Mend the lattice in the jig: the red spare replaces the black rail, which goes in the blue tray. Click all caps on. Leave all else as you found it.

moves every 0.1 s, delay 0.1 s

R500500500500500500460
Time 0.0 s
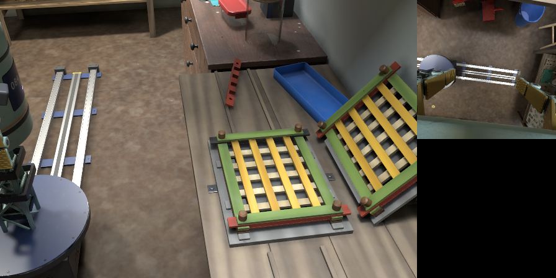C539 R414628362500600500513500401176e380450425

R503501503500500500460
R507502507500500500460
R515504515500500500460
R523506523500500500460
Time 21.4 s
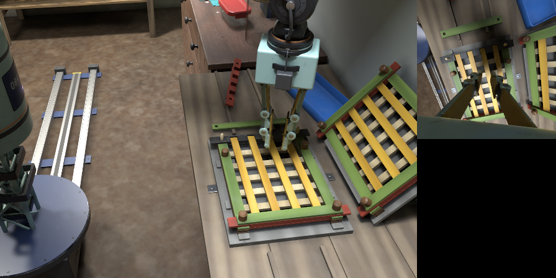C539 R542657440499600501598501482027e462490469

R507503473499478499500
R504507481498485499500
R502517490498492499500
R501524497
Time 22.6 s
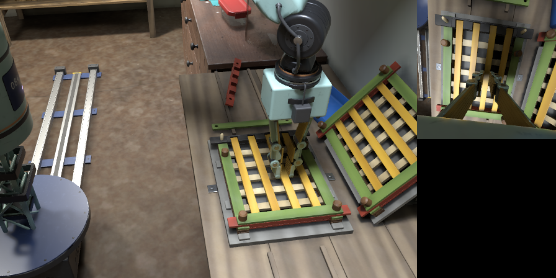C539 R545668429500600500599500513017e466502460

hold
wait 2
R500496499503500500500
R500492499505500500500
R500492502506500500500
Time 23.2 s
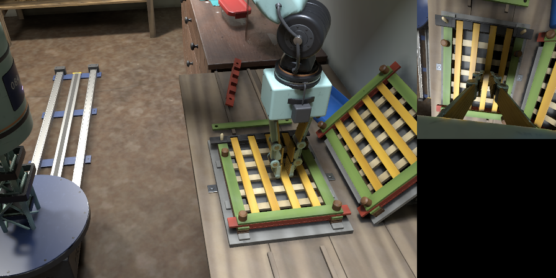C539 R545668429500600501599500513016e466502460

R500495507
R499498513
R498498517
R498496515498500500500
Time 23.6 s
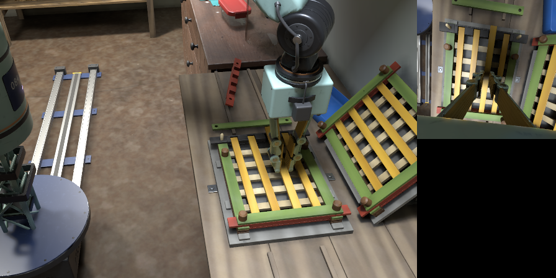C539 R545665432500600507599500513016e465501459

R498493510496500500500
R500491503495500500500
R500491495494500500500
R502495484495500500500
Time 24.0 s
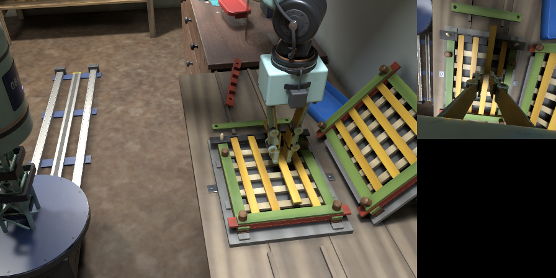C539 R544663436500600502599499513016e464496464

R503498475
R504503470498500500500
R504504470498500500500
R504505476497500499500
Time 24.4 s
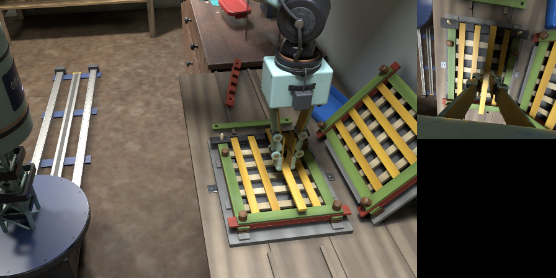C539 R545662427500600497599500513016e464498461

R503507481496500499500
R501507486496500499500
R501505490496500499500
R500503494
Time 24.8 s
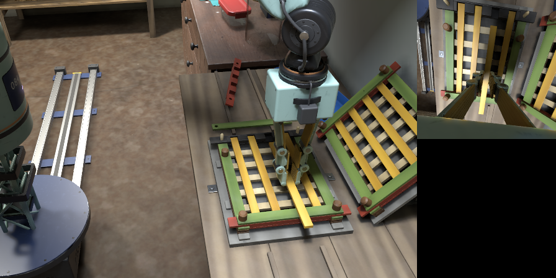C539 R546664418501600494599500513016e464501458

R500501498499500500510
hold
hold
hold
